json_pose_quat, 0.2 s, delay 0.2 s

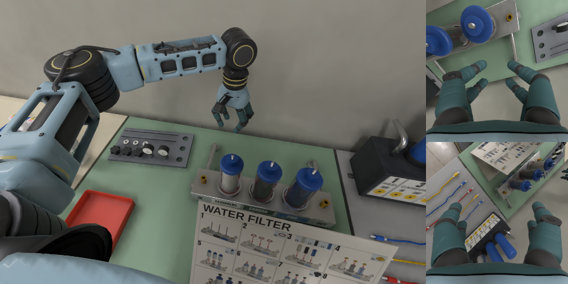R 375 -435 1254, 12 47 -88, 34 81 48, 112, tips 19 -66 131, 19 66 131, -19 66 131, -19 -66 131. L 535 163 1091, 1 -1 -100, 11 99 0, 33, tips 18 25 131, 19 -24 131, -19 -25 131, -19 24 131. Base. Head 25 50. Camera 124 32 1507, 58 27 -76, 42 -91 0
{"right": {"position": [0.375, -0.435, 1.254], "rotation": [0.015, 0.183, 0.951, 0.248], "gripper": 0.112, "thumb": [0.019, -0.066, 0.131], "index": [0.019, 0.066, 0.131], "middle": [-0.019, 0.066, 0.131], "ring": [-0.019, -0.066, 0.131]}, "left": {"position": [0.535, 0.163, 1.091], "rotation": [0.005, 0.053, 0.999, -0.003], "gripper": 0.033, "thumb": [0.018, 0.025, 0.131], "index": [0.019, -0.024, 0.131], "middle": [-0.019, -0.025, 0.131], "ring": [-0.019, 0.024, 0.131]}, "base": [0.000, 0.000, 0.000], "head": [0.435, 0.869]}

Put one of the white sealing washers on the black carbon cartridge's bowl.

{"right": {"position": [0.375, -0.437, 1.254], "rotation": [0.015, 0.183, 0.951, 0.249]}, "left": {"position": [0.532, 0.216, 1.092], "rotation": [0.029, 0.001, 1.000, -0.001], "thumb": [0.018, 0.025, 0.132], "index": [0.019, -0.025, 0.131]}, "head": [0.432, 0.870]}
